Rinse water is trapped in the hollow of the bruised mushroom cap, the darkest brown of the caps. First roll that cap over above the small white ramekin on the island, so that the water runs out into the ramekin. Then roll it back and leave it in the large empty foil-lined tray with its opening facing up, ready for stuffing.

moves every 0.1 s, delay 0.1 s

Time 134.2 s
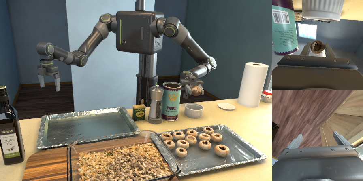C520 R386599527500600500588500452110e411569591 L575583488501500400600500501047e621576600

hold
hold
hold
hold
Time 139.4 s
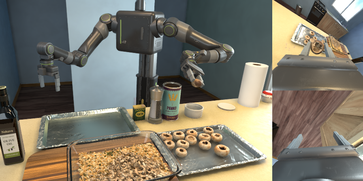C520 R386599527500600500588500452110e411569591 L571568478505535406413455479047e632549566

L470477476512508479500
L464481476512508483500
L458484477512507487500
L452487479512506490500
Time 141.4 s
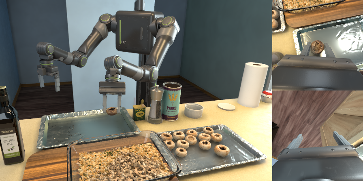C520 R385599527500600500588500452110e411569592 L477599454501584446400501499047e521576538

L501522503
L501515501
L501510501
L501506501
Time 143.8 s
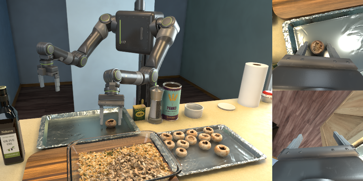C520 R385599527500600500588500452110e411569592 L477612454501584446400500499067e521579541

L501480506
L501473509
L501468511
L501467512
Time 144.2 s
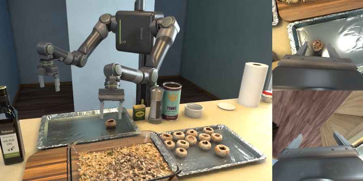C520 R385599527500600500588500452110e411569592 L477602457501584445400500499067e520579542

L501469513
L501473512
L501481509
L501488506
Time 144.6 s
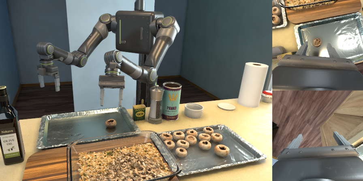C520 R385599527500600500588500452110e411569592 L477590462501584445400500499067e518578542

L501494504
hold
hold
hold
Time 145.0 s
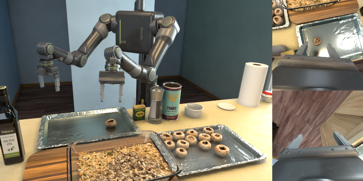C520 R385599527500600500588500452110e411569592 L477588463501584446400500499067e518578542

hold
hold
hold
hold
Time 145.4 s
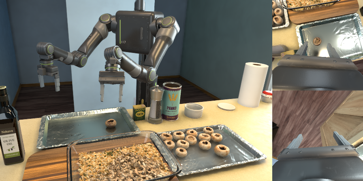C520 R385599527500600500588500452110e411569592 L477588463501584446400500499067e518578542

hold
hold
hold
hold
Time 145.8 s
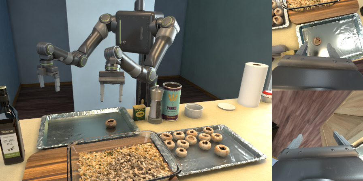C520 R385599527500600500588500452110e411569592 L477588463501584446400500499067e518578542

hold
hold
hold
hold
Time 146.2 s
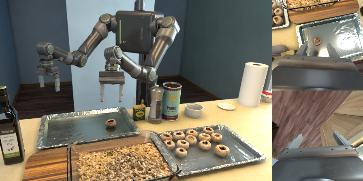C520 R385599527500600500588500452110e411569592 L477588463501584446400500499067e518578542

hold
hold
hold
hold
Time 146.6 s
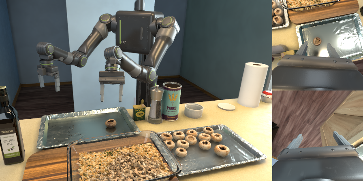C520 R385599527500600500588500452110e411569592 L477588463501584446400500499067e518578542

hold
hold
hold
hold
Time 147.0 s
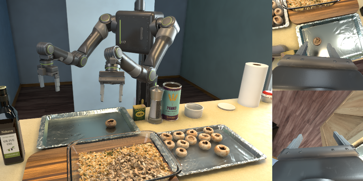C520 R385599527500600500588500452110e411569592 L477588463501584446400500499067e518578542

done
